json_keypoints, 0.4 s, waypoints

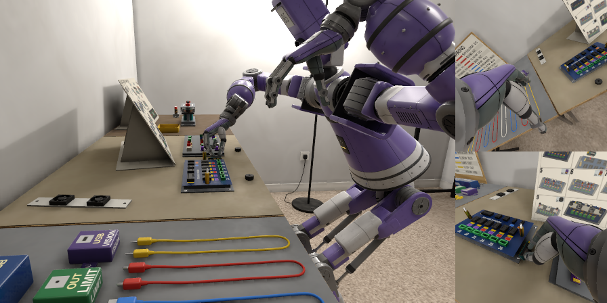R 484 -64 29, -6 52 -85, 99 10 -1, 2, tips 15 34 124, 16 59 125, 6 44 75, -10 40 66. L 348 367 259, 0 0 -100, -100 0 0, 96, tips 15 12 123, 21 -106 124, 4 -106 125, -13 -107 122. Base. Camera 565 965 317, -11 -96 -26, -99 12 1
{"right": {"points": [490.7, -126.5, 131.2, 472.4, -65.2, 29.1, 494.7, -62.8, 28.9], "thumb": [14.9, 34.0, 124.3], "index": [15.6, 59.3, 125.4], "middle": [6.0, 43.5, 74.8], "ring": [-9.8, 40.3, 66.5]}, "left": {"points": [348.0, 367.4, 379.3, 290.0, 367.4, 259.3, 406.0, 367.4, 259.3], "thumb": [15.1, 12.0, 123.1], "index": [21.1, -105.7, 124.2], "middle": [4.0, -106.2, 125.3], "ring": [-12.5, -106.9, 121.5]}, "base": [0.0, 0.0, 0.000]}

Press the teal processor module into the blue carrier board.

{"right": {"points": [491.1, -114.3, 134.7, 472.8, -53.0, 32.6, 495.0, -50.7, 32.5], "thumb": [14.9, 33.9, 124.3], "index": [15.9, 59.0, 125.8], "middle": [6.1, 43.9, 74.5], "ring": [-9.4, 40.3, 66.3]}, "left": {"points": [347.9, 367.3, 379.3, 289.9, 367.3, 259.3, 405.9, 367.3, 259.3]}}
